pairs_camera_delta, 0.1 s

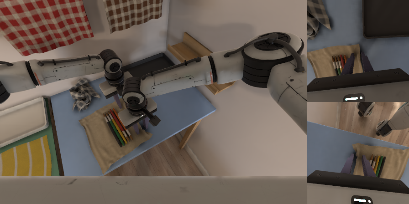R -53 115 590, 0 57 82, -82 47 -32, 33. L -147 8 663, -2 55 84, 82 -47 33, 28. Base. Head 0 56. Camera 569, 0 -56 -83

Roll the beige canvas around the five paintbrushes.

R: position x=+0 y=+0 z=+0 grip=-5 | L: position x=+0 y=+0 z=+0 | base forward=+0 left=+0 turn_left=+0.0
